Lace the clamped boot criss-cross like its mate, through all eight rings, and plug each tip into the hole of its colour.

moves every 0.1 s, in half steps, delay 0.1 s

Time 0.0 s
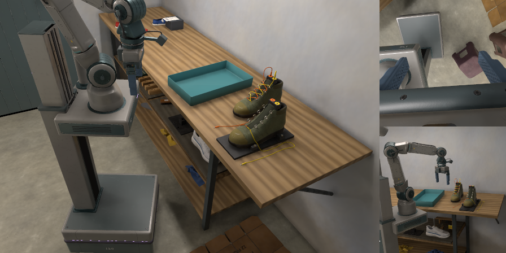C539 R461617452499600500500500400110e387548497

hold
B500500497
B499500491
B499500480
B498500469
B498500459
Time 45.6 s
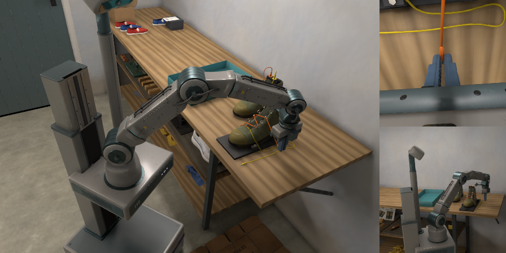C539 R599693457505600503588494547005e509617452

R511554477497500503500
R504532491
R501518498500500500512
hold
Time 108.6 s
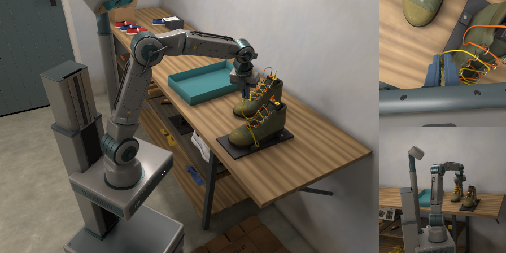C539 R568661507527594520590482460005e468594471

R520498482505432455500
R518506481503432454500
R520506481503434454500
R520506481503434456500
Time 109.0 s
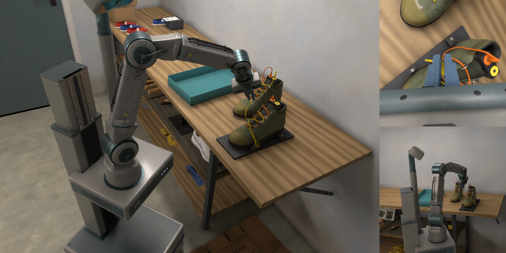C539 R572661504540584537591458498005e465592464

R520504481504436458500
R522506480503448464500
R526508481503460472500
R530510480500476484500
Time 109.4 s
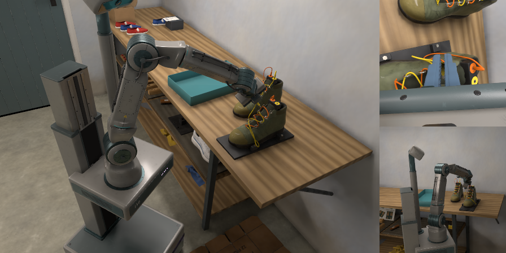C539 R576662500542572556570435530005e467592459

R534510481
R529508484500498498500
R523506486e523508509
R512504491
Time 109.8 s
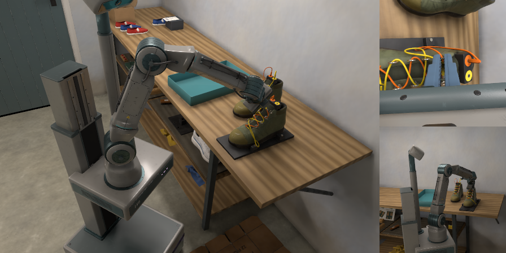C539 R583664497541569559565432535005e474595458

R504502499
hold
hold
hold
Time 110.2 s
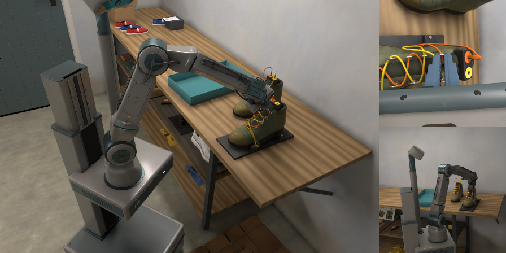C539 R584665496541569559565432535005e476595459

R502500500498502499500
R505502497495506497500
R509504494490510494500
R510506491488514493500
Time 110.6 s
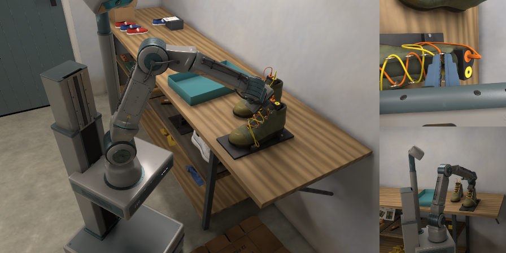C539 R584665496544570556565432535005e476595459

R510506491490512494500
R510506489493506498500
R509504487496504499500
R507504488
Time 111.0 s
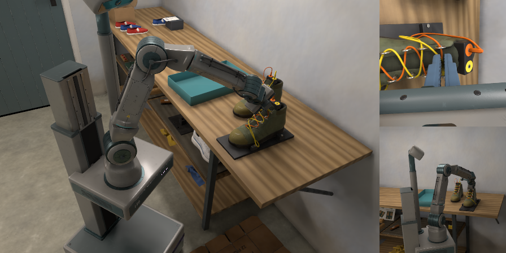C539 R587666494550572549565432535005e474594460

R504504491
R504504493500502498500
R503502497
hold
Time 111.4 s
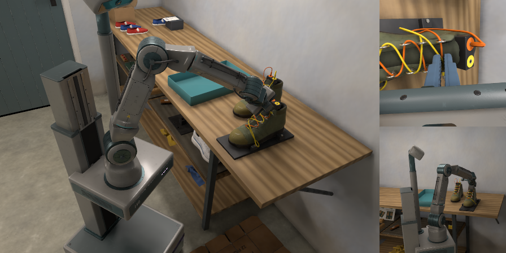C539 R588667492551572547564432534005e475595460

hold
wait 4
R500500502500500500510
R500500502500500500509
hold
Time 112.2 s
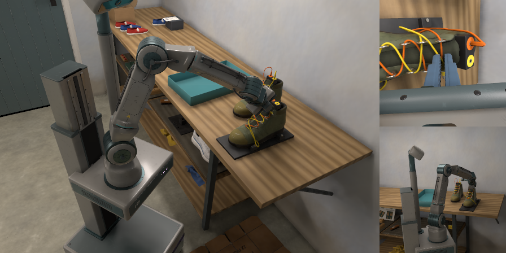C539 R588667492551572547564432534016e475595460

hold
R498498499
R495492495
R491486488498500500500
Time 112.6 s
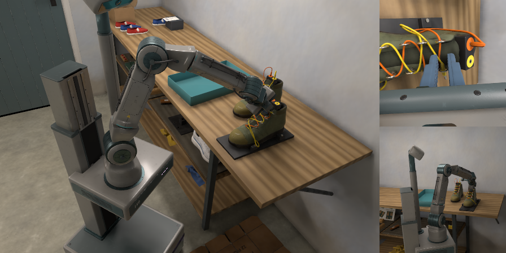C539 R588667492551572547564432534014e475595460

R496484476489506505500
R504488468477512508500
R513494470473516509500
R516498475477514508500
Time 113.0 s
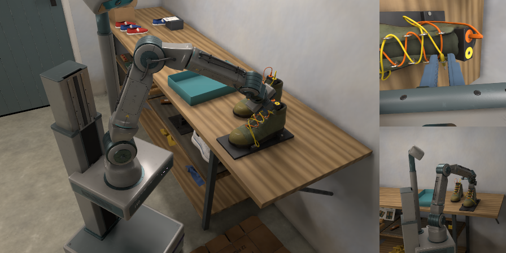C539 R587664488551577539568436537014e473594461

R511500485486510503500
R505500495494504501500
hold
hold
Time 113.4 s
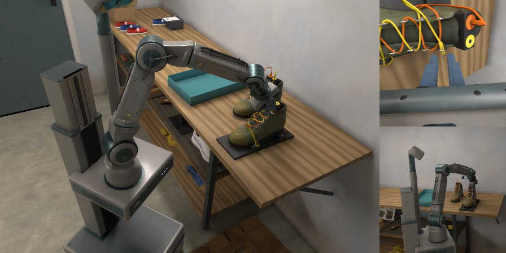C539 R589664484551582527572443538014e474595464

hold
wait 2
R499502502
hold
hold
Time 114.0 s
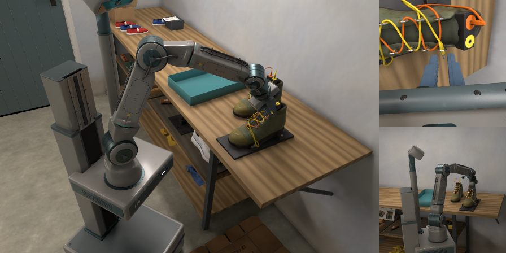C539 R589664485551582527572443538014e474595464

hold
R502502500500500500503
R504506501
R509512504
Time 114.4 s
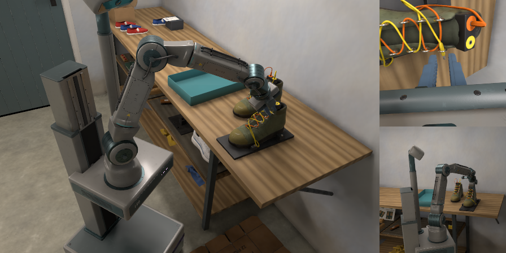C539 R590664485550582527572443539017e474595464

R512516505
R510516506
R507510502
hold
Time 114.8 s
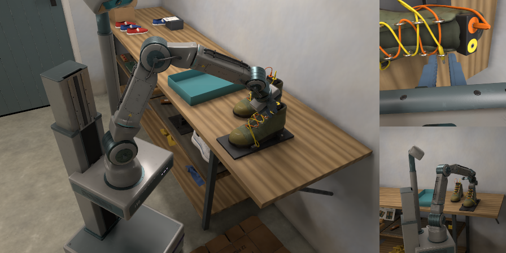C539 R591667486550582527572443539017e477596465

R502502500500500500483
hold
hold
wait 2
R504500493
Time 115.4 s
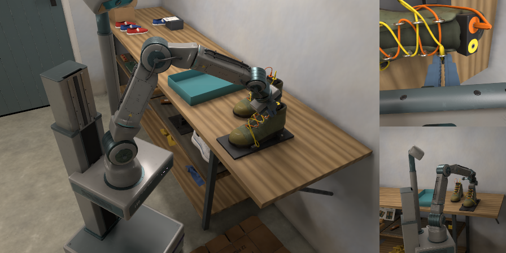C539 R592667486550582527572443539005e477596465

R508500482499500502500
R514500459497506513500
R515500436496514524500
R508500409493522537500
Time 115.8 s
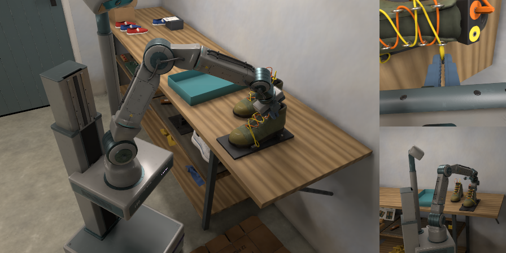C539 R594667480546585525577448537005e479597465

R496500387490528542500e556532502
R482500372491532537500e546526493
R471500369493532531500e529514482
R464496365494530526500e524510473
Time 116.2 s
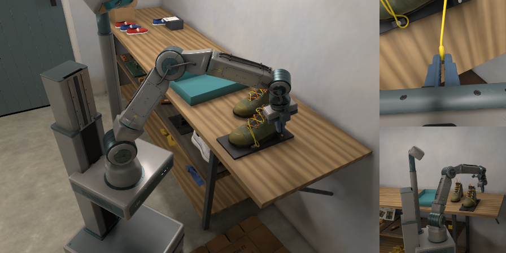C539 R592668457526596512593472522005e490603465

R464498367494530524500
R466500366492530525500
R466498366494530524500
R469500376495526522500
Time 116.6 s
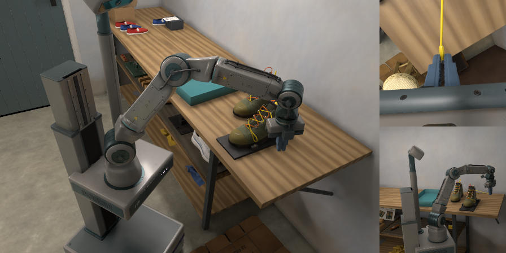C539 R585667430510599503599489502005e495605458

R473500391496522517500e534526464
R480500414496514509500
R488500435497506505500
R493500454
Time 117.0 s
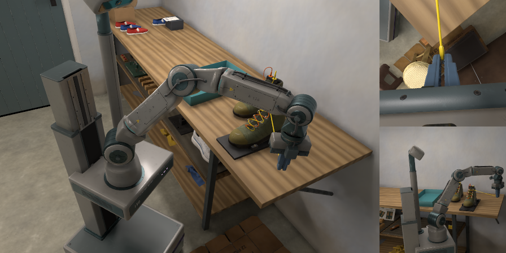C539 R580667409500600500599500488005e502610451

R497500470
hold
R501500496
hold
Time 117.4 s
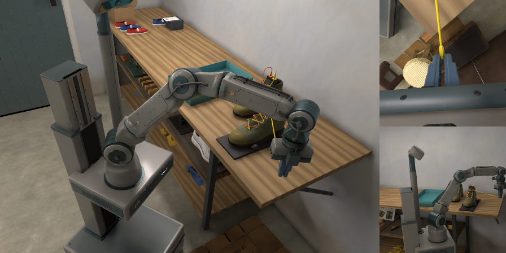C539 R579667404500600500599500488005e503611447

R500500500
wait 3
R502498500
hold
hold
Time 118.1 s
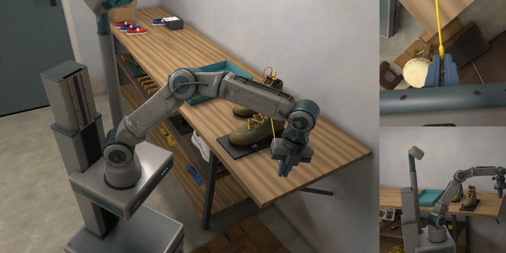C539 R579667404500600500599500488005e503611447

hold
R499500494
R497500488
R498500484
R499500486
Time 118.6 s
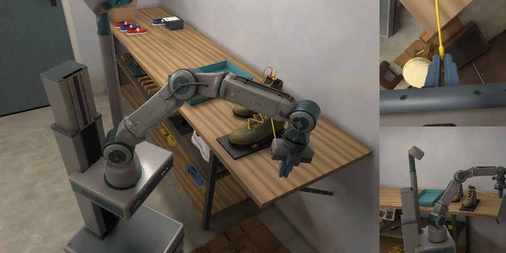C539 R579667403500600500599500488005e503611446

R499500490
hold
hold
R495510514498510500500
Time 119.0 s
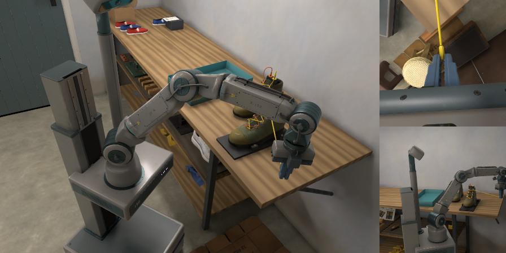C539 R579667401500600500599500488005e504612445

R490522535498522500500
R484540568500540500500
R480554594500554500500e472478569
R476564609500562502500e470482578
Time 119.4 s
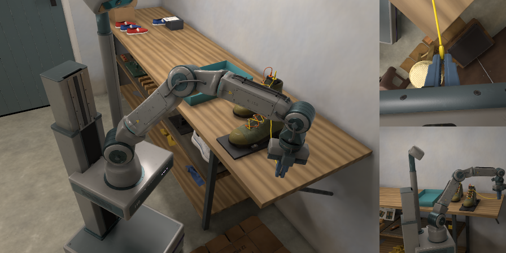C539 R577673410500600500595500468005e499608455

R477564613500564502500e472486575
R477564611500564502500e472490569
R476564607500562500500e475496564
R474562593500554500500e477500555
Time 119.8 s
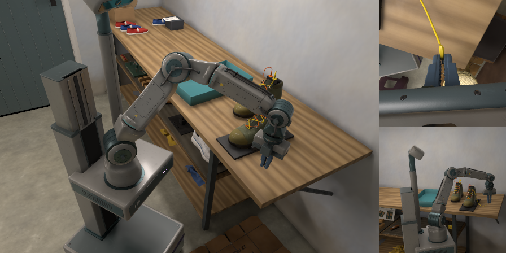C539 R573684430500600500575500434005e495606466

R471558571500546502500e483500546
R464556538502532501500e486498528
R462552512500518500500
R466544494500508500500
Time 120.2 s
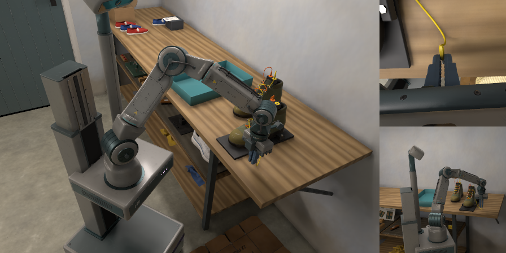C539 R566698445500600500549500413005e490606476

R475534490
R487524491
R495514497500500500512
hold
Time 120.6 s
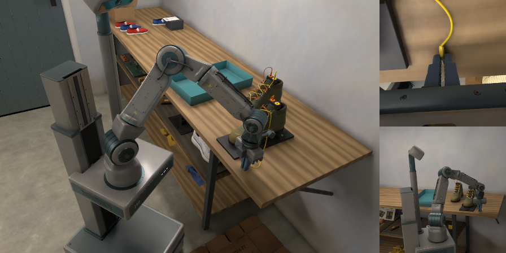C539 R561704444500600500547500412005e490605476

hold
hold
hold
hold
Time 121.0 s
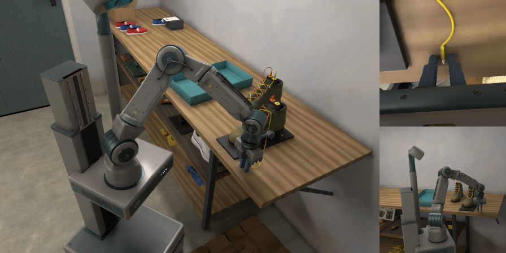C539 R561705444500600500547500412017e490605476

hold
R502502500496498509500
R504500499489498521500
R507498502480498536500
R507496504472496551500
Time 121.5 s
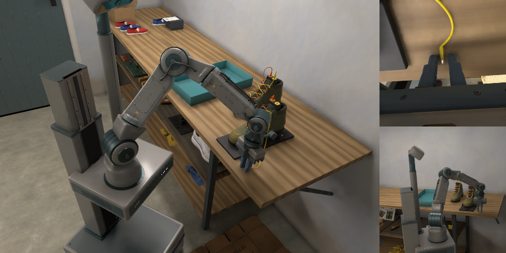C539 R562704444486599492548500412017e495611480

R509494504468496560500e587600544
R509492504466496562500
R507494504469496557500
R505498503475498548500
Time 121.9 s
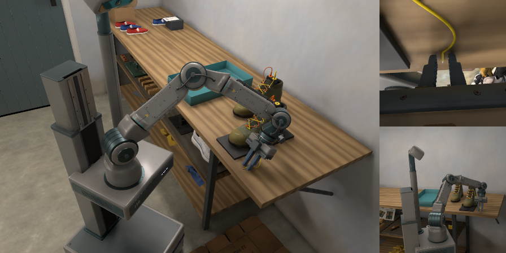C539 R563703445453584472550499413017e508626486

R502502501485500531500
R501504498
R500506498499500502500
R500506498500498500483
